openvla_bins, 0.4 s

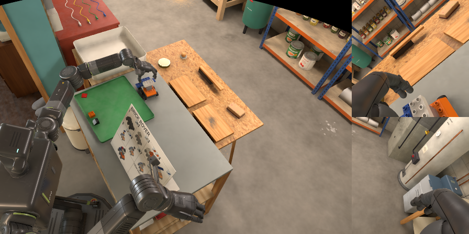R 16 293 842, -6 58 81, 100 1 7, 96, tips 15 -12 123, 21 106 124, 4 106 125, -13 107 122, -28 104 102. L -172 -229 1584, -6 58 81, -88 35 -32, 77, tips 15 -3 123, 24 -94 126, 7 -94 125, -10 -42 57, -22 -41 52. Base. Camera 1298, 6 -58 -81

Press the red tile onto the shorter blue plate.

127 128 128 128 128 128 255 128 128 128 128 128 128 128 128 128 128 128 128 128 128 128 47 131 119 128 142 140 198 128 126 129 128 132 128 128 131 128 128 130 131 129 129 132 128 128 128
